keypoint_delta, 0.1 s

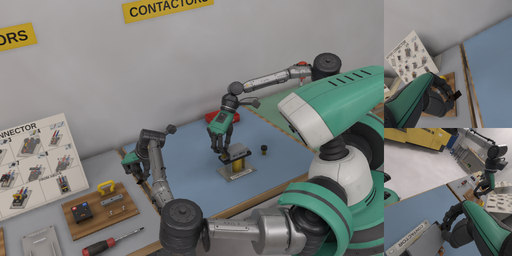R 46 777 1140, 0 100 0, -66 0 -75, 17, tips 13 30 124, 24 62 125, 6 63 125, -10 43 56, -22 42 51. L -240 773 1008, 0 100 0, 77 0 -64, 8, tips 15 -35 124, 23 -58 125, 6 -56 125, -10 -43 56, -22 -42 51. Base. Camera 896, -5 51 86, 100 9 0

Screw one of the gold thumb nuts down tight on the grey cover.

R500499498490499491508499513t503510498i499497499m500496499r500499500l500500500 L500500500494500504506500494t501489497i499507497m500505497r500500500l500500500 B500500500
